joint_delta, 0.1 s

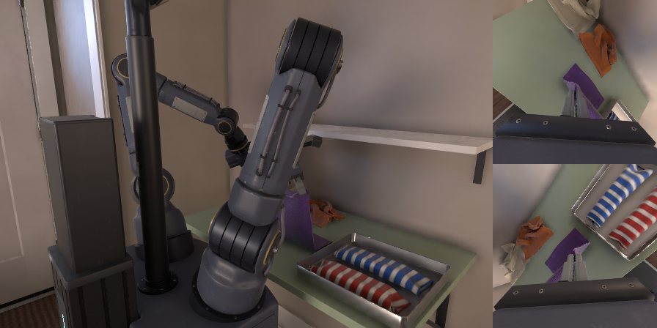R joints -25 13 17 121 -54 49 -62, 404 -60 215, 50 0 -86, -61 -70 -36, 3. L joints -13 2 13 126 -48 41 -81, 405 147 214, 50 -1 -86, 61 -71 36, 3. Torso joints 460. Base. Camera -296 -618 489, 64 74 -22, 75 -66 -1

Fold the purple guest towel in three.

R501502499497500500497498 L500503500496500502499498 B500500500
